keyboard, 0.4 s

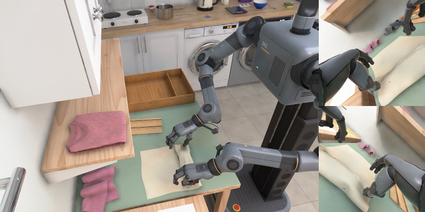R 49 827 697, -33 94 -10, -89 -35 -30, 62, tips 17 8 124, 27 86 125, 6 86 125, -13 40 67. L 70 832 507, -34 94 -1, 94 34 6, 59, tips 16 -9 124, 27 -84 125, 6 -84 125, -13 -41 67. Base. Camera 1699, -3 64 77, 100 5 0

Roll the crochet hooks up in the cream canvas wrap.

R> f15 L> a2 f13
